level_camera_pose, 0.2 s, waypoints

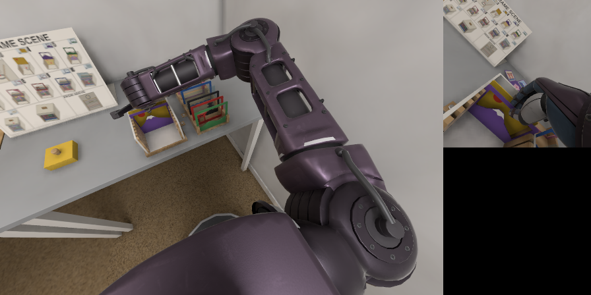R -261 376 393, -9 98 18, -51 -20 83, 1, tips 13 34 104, 19 49 105, 5 47 105, -8 36 47, -18 35 43. Base. Camera 501, 0 85 52, 100 0 0
R435594348491598518449480583001t500500500i500500500m500500500r500500500l500500500 B500500500

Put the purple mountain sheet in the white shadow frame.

R435594348492598518449480583017t500492501i501505500m501510501r500497504l501498506 B500499500
